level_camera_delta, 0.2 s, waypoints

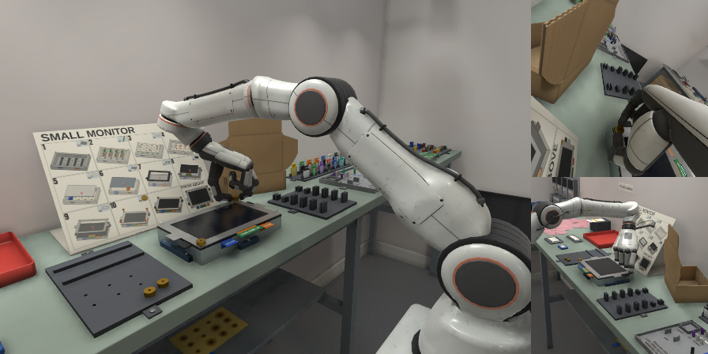R -91 299 879, 6 100 1, 97 -6 25, 8, tips 25 46 154, 25 86 157, 9 64 89, -14 61 80, -31 59 72. Base. Camera 339, 0 25 97, 100 2 0

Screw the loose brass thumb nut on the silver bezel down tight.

R500499501500468500504t500498500i500503500m500500504r500498502l500500502 B500500500
